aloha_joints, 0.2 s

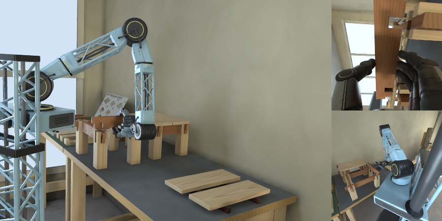R joints 43 54 -15 125 65 100 -3, 452 -163 244, 46 89 -3, -1 -3 -100, 54, tips 0 -41 176, 30 37 178, 0 36 178, -30 36 178. Torso joints 638. Base. Camera -877 -1193 565, 86 49 -15, 50 -87 5
[0.759, 0.937, -0.260, 2.178, 1.130, 1.751, -0.055, 0.35, 0.000, -0.041, 0.176, 0.030, 0.037, 0.178, 0.000, 0.036, 0.178, -0.030, 0.036, 0.178, 0.638, 0.000, 0.000, 0.000]

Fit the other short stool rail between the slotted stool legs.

[0.761, 0.955, -0.256, 2.170, 1.132, 1.747, -0.064, 0.26, 0.000, -0.012, 0.167, 0.030, 0.021, 0.175, 0.000, 0.020, 0.174, -0.030, 0.021, 0.175, 0.638, 0.000, 0.000, 0.000]
